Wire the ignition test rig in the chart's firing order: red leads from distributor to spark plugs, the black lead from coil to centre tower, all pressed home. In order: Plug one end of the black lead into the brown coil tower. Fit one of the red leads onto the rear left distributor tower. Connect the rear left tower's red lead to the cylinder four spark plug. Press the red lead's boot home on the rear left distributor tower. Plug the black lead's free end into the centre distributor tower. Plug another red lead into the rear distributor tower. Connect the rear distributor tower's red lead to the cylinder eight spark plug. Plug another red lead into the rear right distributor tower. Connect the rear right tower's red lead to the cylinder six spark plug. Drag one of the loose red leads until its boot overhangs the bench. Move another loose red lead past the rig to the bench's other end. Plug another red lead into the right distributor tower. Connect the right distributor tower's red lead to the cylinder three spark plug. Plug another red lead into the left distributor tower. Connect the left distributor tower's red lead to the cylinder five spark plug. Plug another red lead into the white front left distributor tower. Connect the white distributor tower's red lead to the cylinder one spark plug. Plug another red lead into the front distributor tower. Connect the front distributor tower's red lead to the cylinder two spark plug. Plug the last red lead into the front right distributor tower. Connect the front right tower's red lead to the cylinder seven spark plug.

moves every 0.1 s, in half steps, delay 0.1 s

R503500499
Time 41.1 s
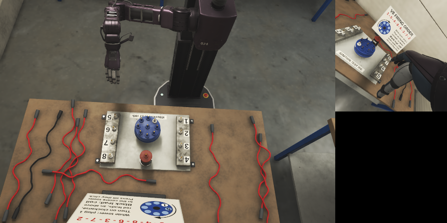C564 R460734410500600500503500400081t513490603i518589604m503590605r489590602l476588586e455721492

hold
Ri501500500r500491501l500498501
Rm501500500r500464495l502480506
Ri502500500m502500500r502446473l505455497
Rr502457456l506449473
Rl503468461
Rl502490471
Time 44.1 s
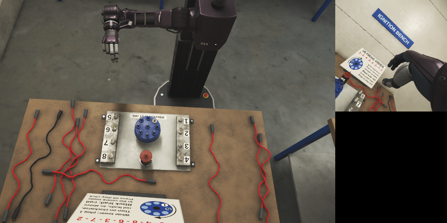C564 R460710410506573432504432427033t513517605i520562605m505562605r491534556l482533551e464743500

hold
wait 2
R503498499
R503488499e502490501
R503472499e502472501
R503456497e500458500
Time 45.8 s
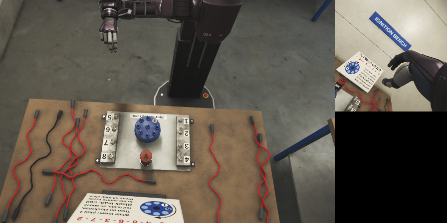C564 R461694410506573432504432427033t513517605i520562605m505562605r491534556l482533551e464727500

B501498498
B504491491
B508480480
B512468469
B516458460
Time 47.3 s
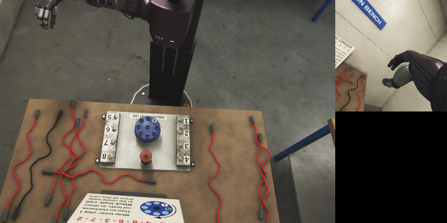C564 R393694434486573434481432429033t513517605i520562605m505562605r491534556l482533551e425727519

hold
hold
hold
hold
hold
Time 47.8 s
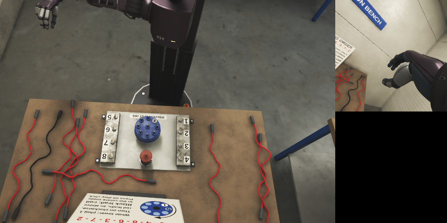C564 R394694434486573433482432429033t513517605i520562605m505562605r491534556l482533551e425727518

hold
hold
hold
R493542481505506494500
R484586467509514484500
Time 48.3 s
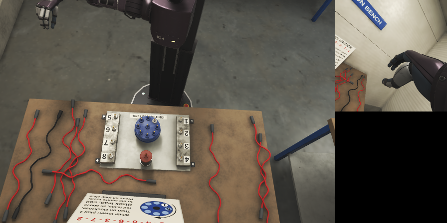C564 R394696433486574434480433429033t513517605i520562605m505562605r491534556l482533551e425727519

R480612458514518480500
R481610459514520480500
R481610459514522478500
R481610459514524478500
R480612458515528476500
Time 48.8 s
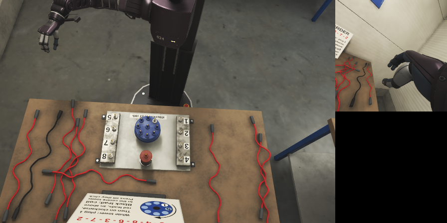C564 R389724424490583446456447427033t513517605i520562605m505562605r491534556l482533551e427731518

R479610460514530478500
R478610457514530478500
R479610455514532478500
R479608453514532478500
R480606452514534480500
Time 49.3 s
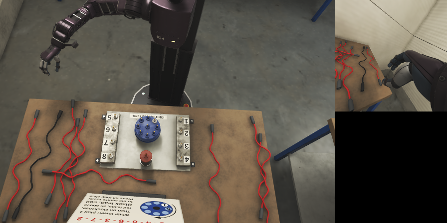C564 R383752414495591458430467437033t513517605i520562605m505562605r491534556l482533551e424737508

R480606447513534482500
R481602441510534483500
R485590425510534483500
R489576414509534484500
R494574416509532489500
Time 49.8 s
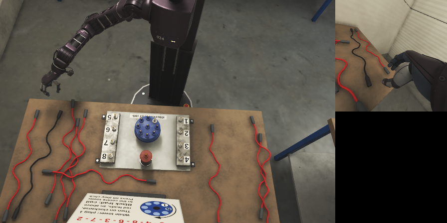C564 R379774400499594467412483455033t513517605i520562605m505562605r491534556l482533551e424746491

R499580429509530491500
R505584456506526492500
R506578481505520494500
R503552497503512497500
R502524501
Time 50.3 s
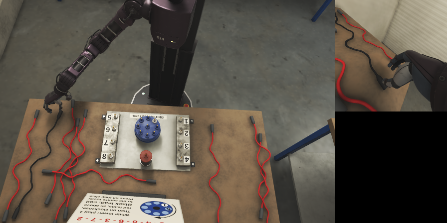C564 R379794388500596473404493474033t513517605i520562605m505562605r491534556l482533551e430755469

R500508500500504500500
R500504500500502500500
hold
hold
R502498501
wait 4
R501498503
hold
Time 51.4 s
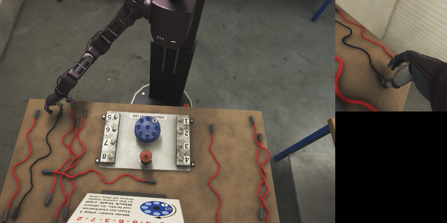C564 R378796388500596473403493476033t513517605i520562605m505562605r491534556l482533551e432756467

hold
hold
R508520501500498500500
R510540502500496500500
R510546502500496500500e505504502
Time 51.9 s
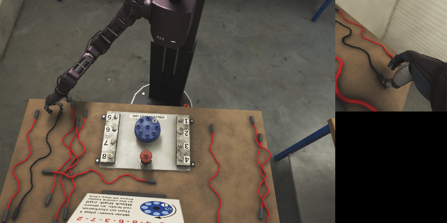C564 R379798389500596473403493475033t513517605i520562605m505562605r491534556l482533551e433757467

R506538501
R502528501499498502500
R502524501
R502512501
hold
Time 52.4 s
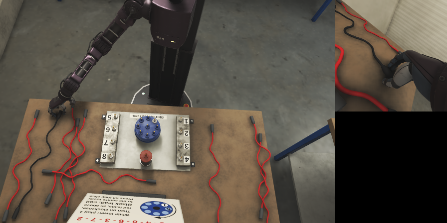C564 R380806389500596473404493474033t513516604i520562605m505562605r491534556l482533551e433757467

hold
hold
Rt499505500i500496500m500495500
hold
Rm500495500
Rt500505500i500496500m500495500
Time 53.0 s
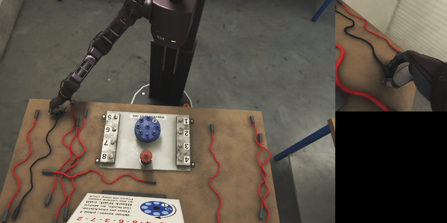C564 R380806389500596473404493473028t513518605i520559605m505558605r491534556l482533551e434757467

Rt500505500m500495500
Rt500506500i500496501m500495500
Rt500506500i500496501m500495500
Rt500507500i500497500m500495500
R500508500t499507499i500500499m500495499
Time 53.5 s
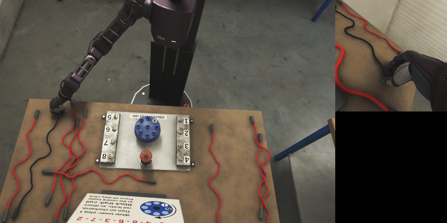C564 R380806389500596473404493473020t513520605i520555606m505550606r491534556l482533551e433757467

Rt499504499m500494500
Rt499506499i500498500m500499500
Rt500512497i499494499m500497498r500500499l501500499
Rt501520495i499491498m500495497r500500497l501500498
Rt501524493i499491497m499492496
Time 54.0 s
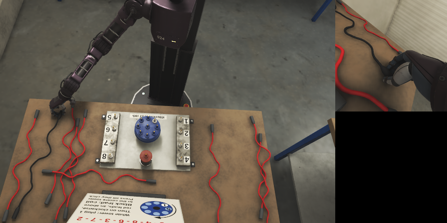C564 R380806389500596473404493473016t514522605i520553605m505548605r491534555l482533550e433757467

R501506513t501521493i499491497m499492496l501500498
R501504542r500500498l501500498
R502502573m500491495r500500498
R503498600t500519494i498490497m500491496r500500498l500500498
R504498612
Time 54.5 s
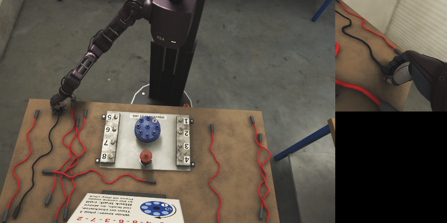C564 R380806396500596473404493474013t514525605i520553605m505548605r492534552l483533547e433757474

R505498616r500500498l500500498
R505504616
R504510614
R503522609i499492498m499489495r500501498l500501498e514470585
R503534600
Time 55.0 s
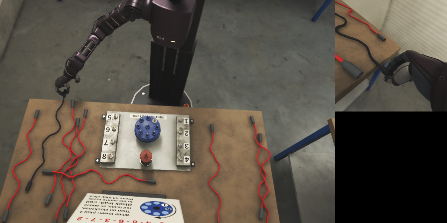C564 R380807424500596473404493474013t512525605i519552605m506549606r492534550l482533545e436753500

R502550573t502516495i499493498m499490495r500501498
R501562531t502514496i500494498l500501499
R502554501r500501499
R501530492t502516495m499489494
Rt501514496i499495498m499491495l500501500
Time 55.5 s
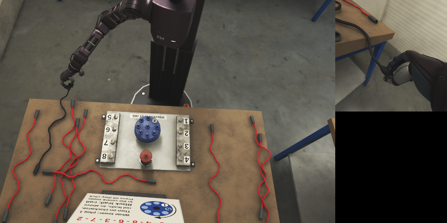C564 R380819439500596473404493474013t513524605i520552605m506549606r492535547l482534543e440753507

R503500499
hold
Ri499496499
hold
hold
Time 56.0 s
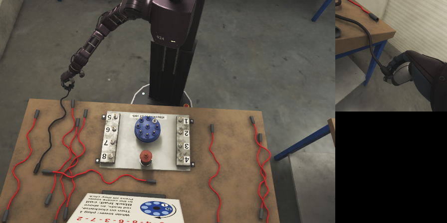C564 R380820438500596473404493474014t513524605i520552605m505549606r492536547l482535543e440753506

Rt501509497i500497499m499494497
Rt500502500i500499500m500499500
Rt500499500i500502500m500502500
Rt500497500i500504500m500504500
Rt500495499i500507500m500509499r500500501l500500501
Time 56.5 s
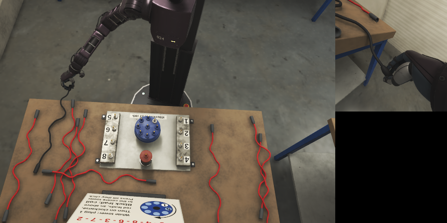C564 R380820438500596473404493474016t513522605i520552605m505550606r492536547l482535543e440753506

Rt500492499i500508500m500513499r500500503l500498502
Rt500495500m500510500r500499503l501497503
Rm500505500r500498505l500499503
Rr500499504l500500502
Rt500501500r500499504l500500501
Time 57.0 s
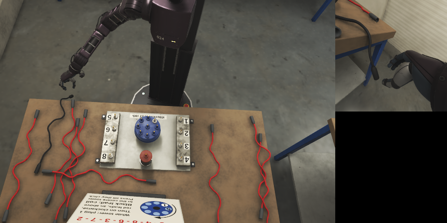C564 R380820438500596473404493474034t513515605i520561605m505563605r492534552l482533546e440753506

R502490501r500500502l500500501
R500468504r500500502l500500501
R498446510503500499500i500501501l500500501
R495442511515496496500l501499503
R489448510527492494500
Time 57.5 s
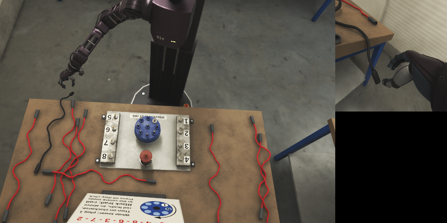C564 R380813440501597474404494474034t513516605i520562605m505563605r492534555l482533548e437749510

R481464507533490491500
R475476506535490490500
R471484507535488490500
R470490504535488490500
R472502498534488487500
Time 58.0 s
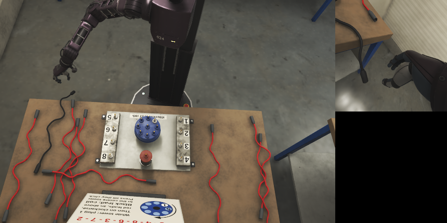C564 R375806443508600500406507466034t513516605i520563606m505563605r492534555l482532550e425738507

R475512493533488486500
R480520486533488486500
R487526481533486484500
R495532478532486484500
R503532479527488484500
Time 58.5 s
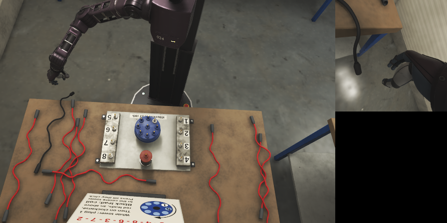C564 R369810442518594530412529462034t513516605i520563606m505563605r492534555l482532550e416736491

R507522485518492490500
R506510492509494495500
R503504497
R502502501
hold
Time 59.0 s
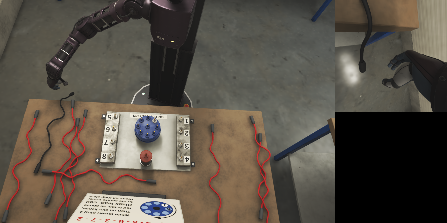C564 R370814439523587544418542461034t513516605i520563606m505563605r492534555l482532550e416740479

R502500501
hold
hold
R527520488496500500500
R552542477491502500500
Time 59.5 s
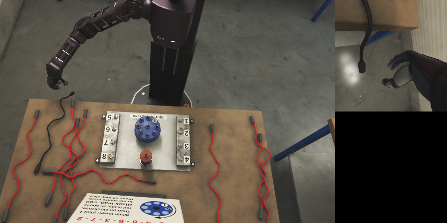C564 R370815439523587543418541460034t513516605i520563606m505563605r492534555l482532550e417741479

R559550472489502500500
R545542472491500500500
R533532475494500499500
R525524478
R516512485
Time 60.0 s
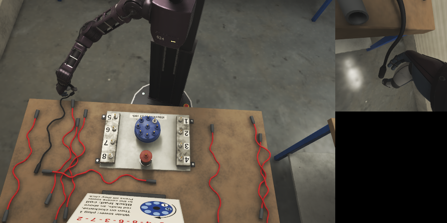C564 R380825433523590537418539458034t513516605i520563606m505563605r492534555l482532550e422747479

R510506493
hold
R501502503
hold
hold
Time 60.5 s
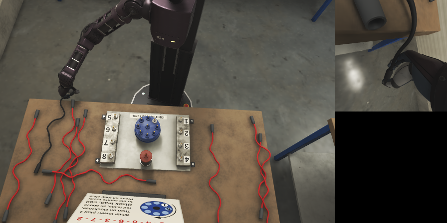C564 R382827432524590537418539458034t513516605i520563606m505563605r492534555l482532550e423748477

hold
R502502501503500499500
R501506503505502498500
hold
hold
hold
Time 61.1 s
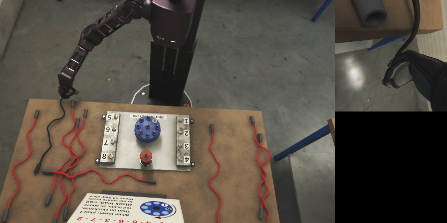C564 R382828432525589538418541460034t513516605i520563606m505563605r492534555l482532550e423748475

Rt501508500i498494500m498494500
Rt501516500i499492501m498492502
Rt501515500i499492501m498492502
Ri500492500m500491500
Rt500505499i499490498m500490498
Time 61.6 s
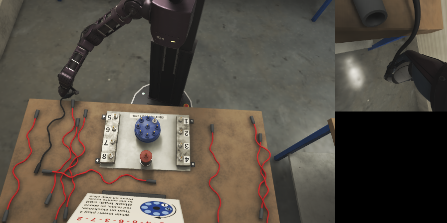C564 R382828432525589539418541460013t514529605i519555607m503555607r492534555l482532550e423748475

Rt500508498i499489498m501488497
Rt500513496i499490498m500488497
Rt500519494i499490498m501488496
Rt500523492i499488497m501487495
Rt499526490
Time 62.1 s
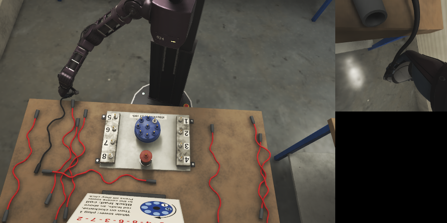C564 R382828432525589539418541460010t514527606i518551607m503549607r492534555l482532550e423748475

Rt499528489
hold
hold
hold
hold
R500476500498500499500
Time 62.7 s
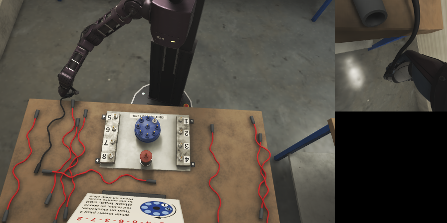C564 R382828432525589539418541460010t513528606i519551608m503550608r492534555l482532550e423748475

R502452501496498500500
R501430503485498500500e474460558
R503422503474496499500
R501420503467496500500
R502422505464494501500
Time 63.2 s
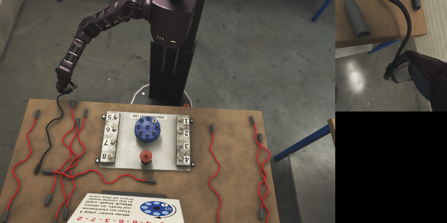C564 R382817432524592530419537455010t512529606i519551608m503550608r492534555l482532550e419742486

R503424503463494499500
R503430503463494499500
R501432503465494500500
R501432503465494500500
R503430503464494497500
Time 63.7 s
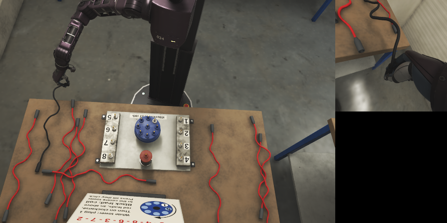C564 R382797432523597500422519441009t512529606i519551608m503550608r492534555l482532550e417728506

R503428503464494497500
R500422504463494499500
R501422503466496498500
R501446503477498498500
hold
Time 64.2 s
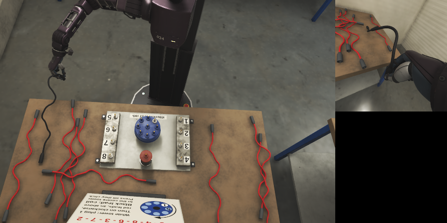C564 R382780432525593475425503434008t512529606i519550607m503551608r492534555l482532550e422726516

Rt497506498
R502500496t497509497
Rt498514495
Rt499522492i499493498m501489495
Rt501527489
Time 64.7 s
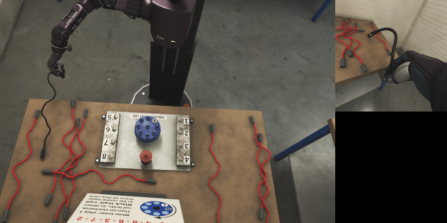C564 R382777432526592471425500434009t511525606i518546606m503548608r492534555l482532550e423726517

Rt502531486
B499504500
B496515500
B493528501
B490540502
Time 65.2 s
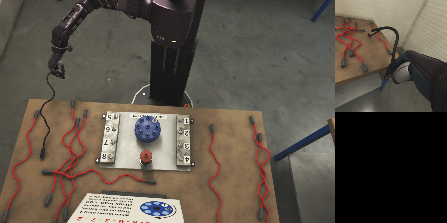C564 R385778432527592471425501434010t510529605i519552608m503551609r492534555l482532550e429726517

B487550502
B485558501
B484561501
B484561502
B484559502
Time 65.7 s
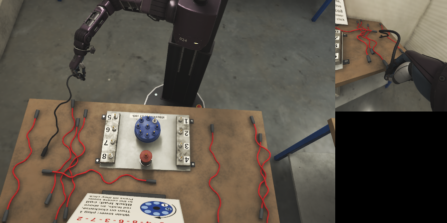C564 R416777431526592471425500434010t510529605i519552608m503551609r492534555l482532550e460726515

B486554502
B488546501
B491535501
B494521500
B498508500
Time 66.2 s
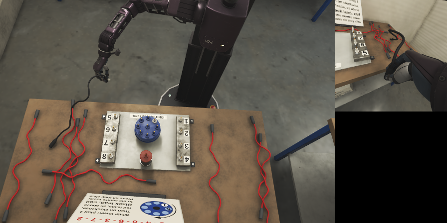C564 R440777430526592471425500433010t510529605i519552608m503551609r492534555l482532550e480726515

hold
hold
hold
hold
hold
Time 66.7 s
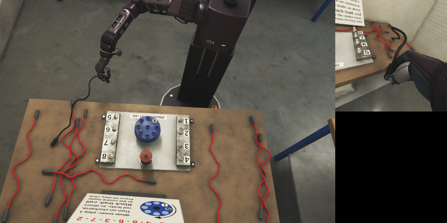C564 R441777430527592471425501433010t510529605i519552608m503551609r492534555l482532550e482726515

hold
hold
hold
hold
hold
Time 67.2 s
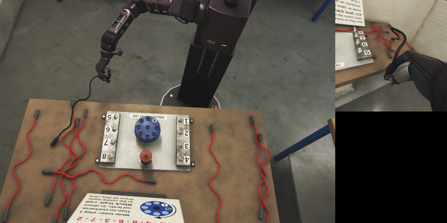C564 R442777430527592471425500433010t510529605i519552608m503551609r492534555l482532550e482726515

hold
hold
R463476494500498500500
R425452490
R402438489500496500500
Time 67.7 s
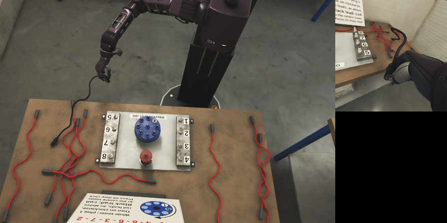C564 R440776430527592471426500433010t510529605i519552608m503551609r492534555l482532550e481725514

R400440488500496500500
R400438488499496502500
R407440487501496503500
R425446477501494503500
R449454462502494501500
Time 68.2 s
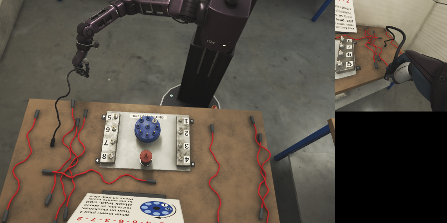C564 R415761427528592472428501430010t509529605i519552608m503551609r492534555l482532550e469716499

R498472442499496502500e476450456
R540486421499496502500e487464475
R571500411500494500500e493478481
R575502407e495502476
R575504407500496500500
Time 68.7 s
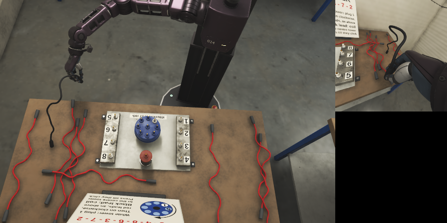C564 R415755411529592474432501427010t509529605i519552608m503551609r492534555l482532550e464705488

R575502402499494502500
R575502402499492502500
R575500402497494501500
R575500402498494499500
R574500404498494499500
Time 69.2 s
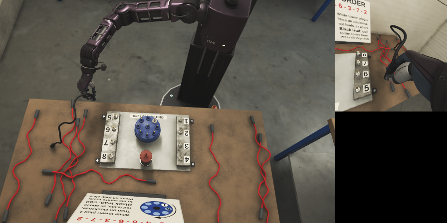C564 R433756388530592476435501424010t509530605i519552608m503551609r492534555l482532550e464715478

R572500405499494502500
R573502408499494502500
R575502407
R574502409498496499500
R574500409497496501500
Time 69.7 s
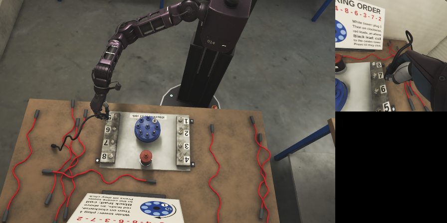C564 R453757362531592477439501421010t509530605i519552608m503551609r492534555l482532550e470727454

R575502411499496502500
R579502413499496502500
R580502415
R584502417
R586502422
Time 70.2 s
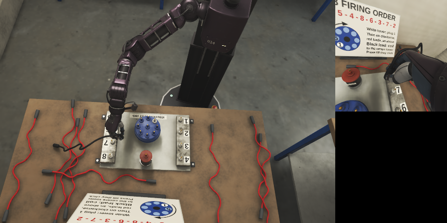C564 R470758342532592478442500419010t509530605i519552608m503551609r492534555l482532550e479730437

R593502441
R596508462
R583522482
R562536495
R532530501
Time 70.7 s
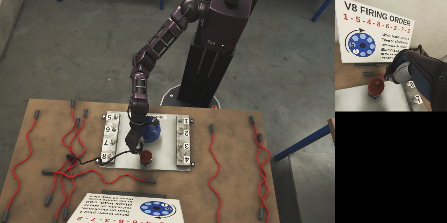C564 R492761329532592477442500419010t509530605i519552608m503551609r492534555l482532550e490733425

R514518502
R504508502
R502504501
hold
hold
